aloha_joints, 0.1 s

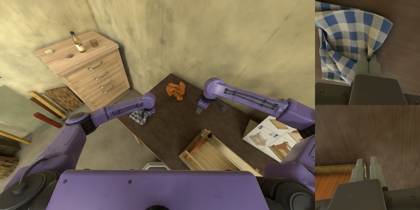R joints 92 63 77 114 -65 -95 30, 457 -258 151, 0 0 -100, 76 -65 0, 14. L joints 58 24 98 86 -94 -105 59, 502 81 16, 10 13 -99, -60 -78 -16, 6. Torso joints 827. Base. Head 0 56. Camera 120 0 710, 56 0 -83, 1 -100 0
[1.013, 0.415, 1.703, 1.509, -1.645, -1.824, 1.024, 0.06, 1.611, 1.107, 1.344, 1.987, -1.135, -1.664, 0.522, 0.15, 0.827, 0.000, 0.000, 0.000, 0.006, 0.979]

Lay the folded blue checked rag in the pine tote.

[1.033, 0.434, 1.716, 1.534, -1.608, -1.859, 1.035, 0.06, 1.613, 1.107, 1.345, 1.988, -1.132, -1.667, 0.523, 0.15, 0.825, 0.000, 0.000, 0.000, 0.006, 0.979]
